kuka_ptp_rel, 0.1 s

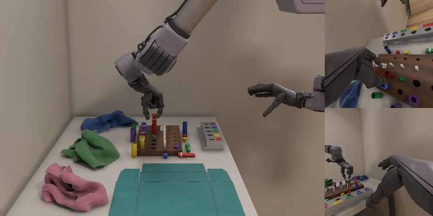R joints 16 -7 59 91 -66 -66, 488 60 131, -6 89 -44, 70 35 62, 96, tips 15 -12 123, 26 105 124, 5 106 125, -16 106 122, -40 102 103. L joints 6 38 78 69 -66 -62, 451 457 89, 0 0 -100, -69 72 0, 16, tips 15 -25 124, 22 -68 125, 5 -43 74, -11 -40 66, -27 -38 60. Torso joints 708. Base. Camera -1129 424 533, 97 0 -25, 0 -100 0

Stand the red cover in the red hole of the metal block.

R: PTP_REL {A1 -0.05, A2 0.04, A3 0.11, A4 -0.02, A5 -0.02, A6 0.07}
L: PTP_REL {A1 -0.10, A2 -0.83, A3 -0.87, A4 -0.41, A5 0.54, A6 -0.87}
L: GRIP(15.5)
